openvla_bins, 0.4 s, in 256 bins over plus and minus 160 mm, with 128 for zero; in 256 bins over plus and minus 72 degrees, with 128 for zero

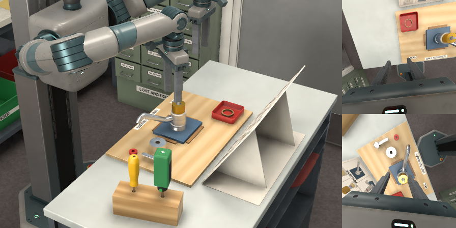R 6 -69 1862, -1 83 55, -42 -50 75, 64. L 107 -245 2082, -1 84 55, -49 47 -73, 58. Camera 1150, 1 -83 -55

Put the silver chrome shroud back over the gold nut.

114 156 114 128 62 84 133 128 128 128 128 128 128 116
